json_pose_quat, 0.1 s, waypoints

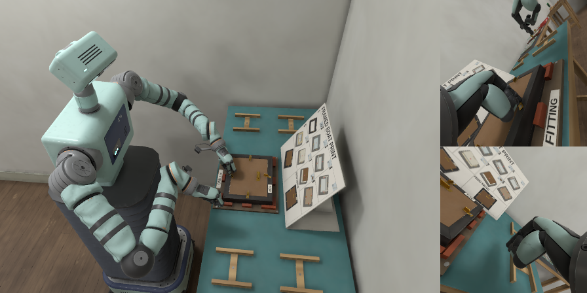R 452 -133 102, 33 -6 -94, 92 -19 34, 0, tips 18 37 68, 15 40 104, 5 37 63. L 475 63 43, 28 -31 -91, -61 67 -42, 0, tips 18 -36 68, 15 -36 103, 5 -37 63. Base. Camera 573 -752 1017, -12 70 -70, 99 12 -4
{"right": {"position": [0.452, -0.133, 0.102], "rotation": [0.131, 0.764, 0.622, 0.112], "gripper": 0.000, "thumb": [0.018, 0.037, 0.068], "index": [0.015, 0.040, 0.104], "middle": [0.005, 0.037, 0.063]}, "left": {"position": [0.475, 0.063, 0.043], "rotation": [0.077, -0.354, 0.911, -0.199], "gripper": 0.000, "thumb": [0.018, -0.036, 0.068], "index": [0.015, -0.036, 0.103], "middle": [0.005, -0.037, 0.063]}, "base": [0.000, 0.000, 0.000]}

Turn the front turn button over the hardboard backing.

{"right": {"rotation": [0.133, 0.762, 0.624, 0.111], "thumb": [0.019, 0.037, 0.068], "index": [0.015, 0.039, 0.104]}, "left": {"position": [0.479, 0.069, 0.042], "rotation": [0.092, -0.404, 0.889, -0.196], "thumb": [0.019, -0.037, 0.068], "index": [0.015, -0.039, 0.104]}}
